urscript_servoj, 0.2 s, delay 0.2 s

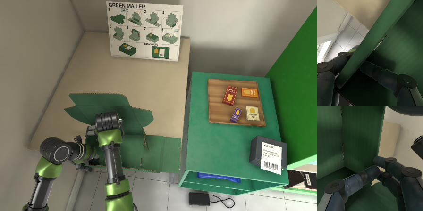R joints -19 35 70 8 -93 -77, 650 101 85, 2 78 -63, -20 62 76, 0, tips 0 6 138, 12 14 149, -12 9 149. L joints -12 14 100 21 -93 139, 530 99 30, -12 15 -98, 51 -84 -19, 0, tips 0 -6 135, 12 -21 148, -12 -12 146. Torso joints 511. Base. Camera 391 -256 859, 49 9 -87, 12 -99 -4
servoj([-0.3342, 0.6073, 1.2137, 0.1396, -1.6156, -1.3441]) # right
rq_move(255) # right
set_thumb([0.000, 0.006, 0.138]) # right
set_index([0.012, 0.014, 0.149]) # right
set_middle([-0.012, 0.009, 0.149]) # right
servoj([-0.2130, 0.2376, 1.7397, 0.3742, -1.6245, 2.4296]) # left
rq_move(255) # left
set_thumb([0.000, -0.006, 0.135]) # left
set_index([0.012, -0.021, 0.148]) # left
set_middle([-0.012, -0.012, 0.146]) # left
set_torso([0.511])
set_base([0.000, 0.000, 0.0000])

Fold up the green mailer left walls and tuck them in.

servoj([-0.3481, 0.6054, 1.2040, 0.1046, -1.6237, -1.3359]) # right
set_thumb([0.000, -0.002, 0.142]) # right
set_index([0.012, -0.003, 0.144]) # right
set_middle([-0.012, -0.003, 0.144]) # right
servoj([-0.2107, 0.2334, 1.7351, 0.3836, -1.6200, 2.4280]) # left
set_thumb([0.000, -0.015, 0.132]) # left
set_index([0.012, 0.006, 0.137]) # left
set_middle([-0.012, 0.008, 0.136]) # left
set_torso([0.509])
